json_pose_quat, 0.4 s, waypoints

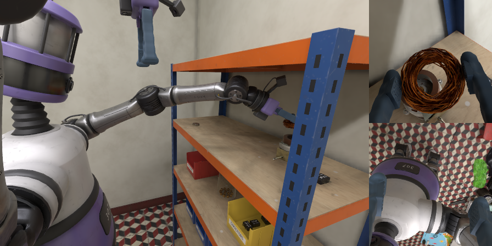R 298 -80 317, 0 0 -100, 0 -100 0, 100. L 749 -109 153, 81 -41 -43, -45 -89 0, 72. Camera 244 -479 286, 33 91 -27, 94 -34 1
{"right": {"position": [0.298, -0.080, 0.317], "rotation": [0.000, 1.000, 0.000, 0.000], "gripper": 0.100}, "left": {"position": [0.749, -0.109, 0.153], "rotation": [0.123, 0.823, -0.196, 0.519], "gripper": 0.072}}

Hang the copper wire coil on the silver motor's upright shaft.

{"left": {"position": [0.784, -0.087, 0.155], "rotation": [0.119, 0.801, -0.172, 0.561], "gripper": 0.063}}
